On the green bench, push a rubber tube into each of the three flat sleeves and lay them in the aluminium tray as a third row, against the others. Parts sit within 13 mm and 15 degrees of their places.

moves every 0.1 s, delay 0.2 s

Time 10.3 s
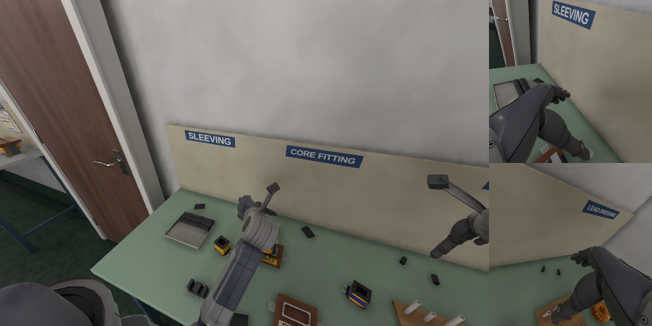C531 R622596313503598518591489541096t515488623i521606624m504606625r487607622l472604602e629576227 L515618365550565558576500435096t515512623i521394624m504394625r487393622l472396602e474642276 E521531

E479532
E459562
E445585
E442589
E454571
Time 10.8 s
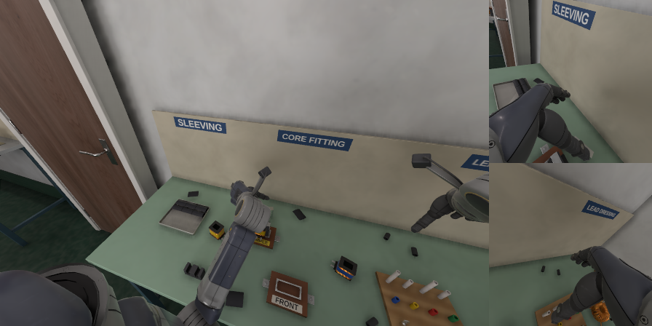C543 R609592330501598519584489553096t515488623i521606624m504606625r487607622l472604602e628571245 L496614367541565564584500446096t515512623i521394624m504394625r487393622l472396602e468638273 E513543

hold
hold
hold
hold
hold
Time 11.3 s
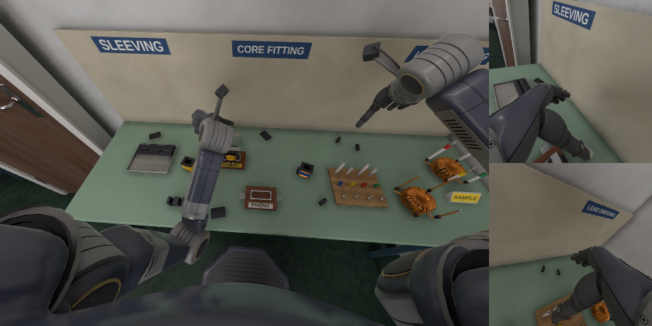C557 R592587348498598518575489566096t515488623i521606624m504606625r487607622l472604602e624567267 L475609366531565570591500460096t515512623i521394624m504394625r487393622l472396602e462633269 E504557

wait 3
Li498500500m500512501r500507501l500501500
Li496500500m500543488r500533498l502518507
Li495500500m501558464r502561474l505549500
Lm502541455r502553453l507561474
Li498500500m502517467r504527453l505541452
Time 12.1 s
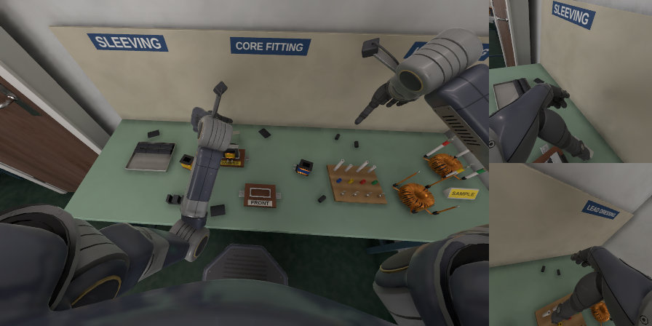C557 R592587348498598518575489566096t515488623i521606624m504606625r487607622l472604602e624567267 L475609366531565570592500460076t515512623i517395624m505448600r487447606l474435607e461633269 E504557

Lm501504487l503514463
Lm500502493r500501492l500500483
Lr500500498
Rm500499500 Lm500500497r500500498l500499497
Ri498500500m500488501r500494501l500499500 Lr500500498
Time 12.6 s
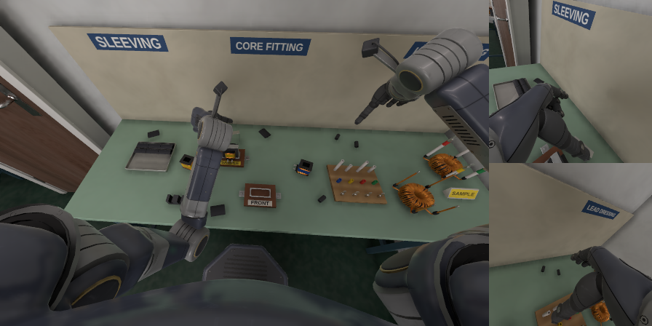C557 R592587348498598518575489566096t515488623i521606624m504606625r487607622l472604602e624567267 L475609366531565570592500460072t515512623i515394624m506457575r490460570l478462562e461633269 E504557

Ri496500500m500457488r500467498l502482507 Lr500500498
Ri495500500m502443464r502439474l505451500 Lr500500498
Rm502459455r502447453l507439474
Ri498500500m502483467r504473453l505459452
Rl503486463
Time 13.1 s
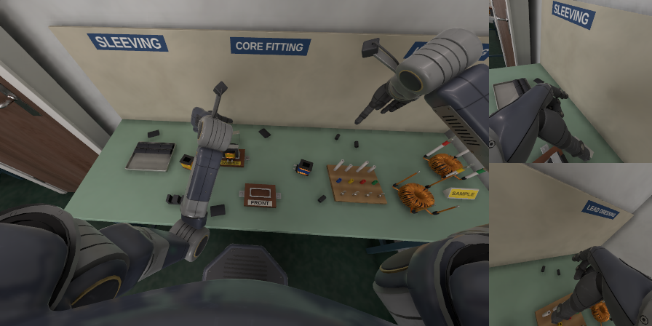C557 R592587348498598518575489566072t515488623i516604624m506546585r490542585l478543589e624567267 L475609366531565570591500460072t515512623i515394624m506456574r490460566l478461560e461633269 E504557

Rm500498493r500499492l500500483
Rr500500498
R502504501501503500500t500507501i500493501r500500496l501501497 L503500495499502501500t500493502i500507502
R508513504504508502500t500512502i500489502 L511501486497507504500t500488502i500511502
R516522506507513503500t500513501i500487501 L516503475495512507500t500489501i500512501
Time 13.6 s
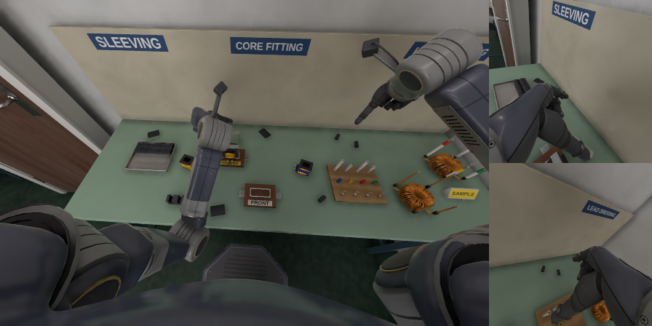C557 R593588348498598519576489564069t515490624i515603624m506543575r490540568l479539561e624567267 L475609366531565569591500459069t515511623i515396624m506456574r490460566l478461560e462633269 E504557

R522530509509516503500t500512500i500487500 L517507464494514508500t500490499i500511495
R525534511509516503500t500510500i500489500e498524493 L514511457493515509500t500492494i500510490
R525535511509516504500t500511500i500488500e497524493 L509513455493515509500t500490488i501512483
R524535511509517504500t500512500i500488500e495525496 L505515455493514508500t501489484i500504492
R524536511508517503500t500510500i500488500e493525499 L502517455493514508500t500495491i500503493
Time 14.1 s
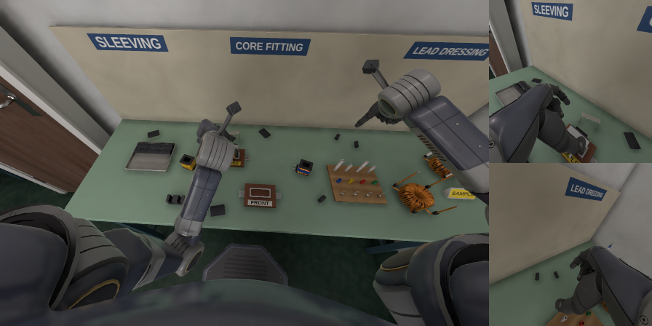C557 R605604355499594534591487539039t515509625i515582626m506543574r490540566l479539560e623580263 L483614346536577552577508436039t516492619i516419615m506456574r490460566l478461560e456636258 E504557

R524536512508516503500t500509500i500495500e491524501 L500519456493515508500t499498496i499500500
R523536511509516503500t500509500i500495500e490524501 L497521457493515509500t499498500i500503499m500500499r500499499l501500499
R522537510509516503500t500500499i500496499e489523503 L495523458493515509500t500499498i500501498m501500500r500499500l501500500
R522538510509517503500t500504498i500489498m500500498r500501498l500500498e487522505 L493524459493514508500t500500501i500501499m500500499
R521538510509517504500t500501500i500499500m500501500r500501500l500500499e486520508 L491526461493514508500t500497499i500503498m500500498r500500498l500500498
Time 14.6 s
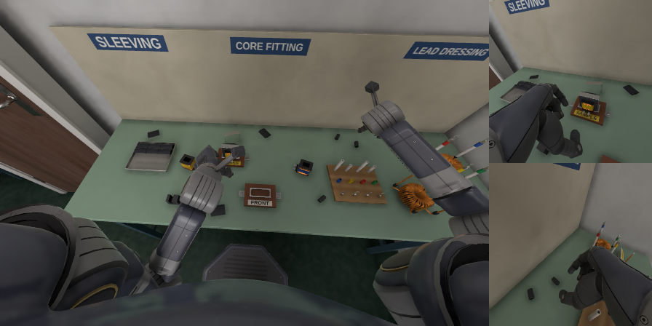C557 R620627363506587549600491503019t515522624i516569625m506543574r490540566l479539560e618593263 L483627319533590530552509415030t515485609i516422608m507456574r490459566l479461560e442636239 E504557

R519539509508516504500t500506500i500498500m500500499r500500499e485519509 L489529463493514508500t500500499i500500499m499500500r500501500l499500500
R515536507508516503500t500500501i500503501m500500501r500500501l500500501e485517510 L486532467493514508500t500497498i500502499m500500499r500500499l500500499
R510529505508514502500t500501500i500498500 L483534471493515509500t501501498i500498500m500500502r500500501l500500501
R505519502506510502500i499501500 L482533477494514508500
R501507500502505501500 L485527485495512507500m500500501
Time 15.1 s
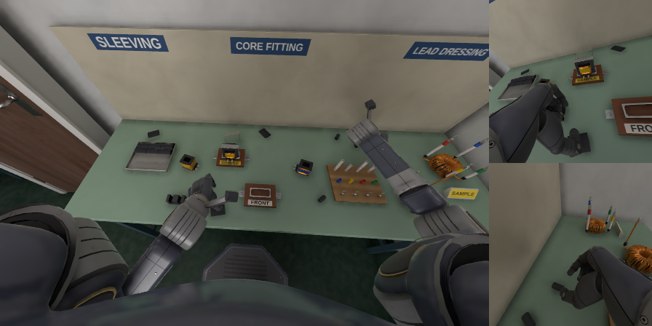C557 R629645367516580558597498476015t515525624i516567625m506543574r490540566l479539559e610603268 L476643302524596511529504404028t516483607i516424607m506456573r490460565l478461559e422624216 E504557

R500500499 L490517492496509505500
L495507497
L499501499499501501500
Rt500499500 L500500499
hold
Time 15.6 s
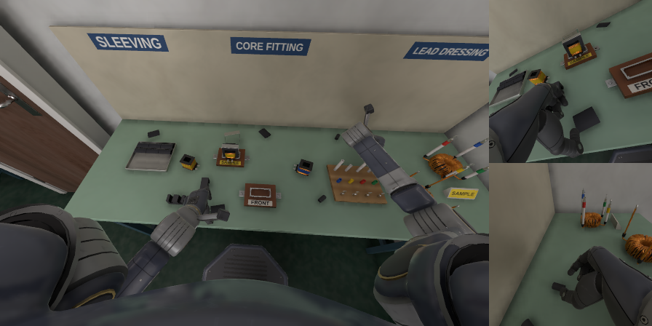C557 R630647367518579559596500471015t515526624i515568625m506543574r490540566l479539559e609604269 L472651297517598502515500401030t517484607i516422607m506456574r490460566l478461559e417619211 E504557

hold
hold
R499497499 L500500499
hold
L500500499
hold
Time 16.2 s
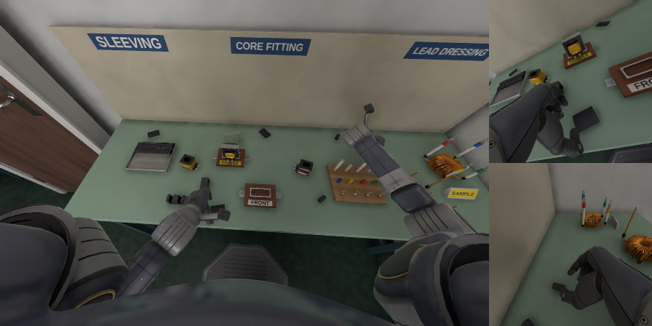C557 R629646367518579559596499472016t515525624i515568625m506543574r490540566l479539559e609604269 L472651297517598502516500401030t517484607i516422607m506456574r490460566l478461559e417619211 E504557

hold
R501510504501501500500 L501510499
R503520508 L502520500
R503522508 L502521500e496498500
R502519505 L501518499
R501513502 L501514499
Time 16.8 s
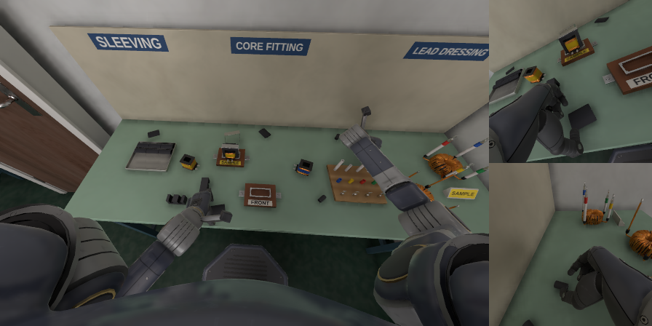C557 R631653370518579559596500471016t515525624i515568625m506543574r490540566l479539559e607606272 L473658297517599502515500401030t517484607i516422607m506456574r490460566l478461559e416619211 E504557

R500508501 L500510499501500500500
R500505500 L499505499
L499504499
R499503499500500501500 Lt499501500
Rt499503500i500498500
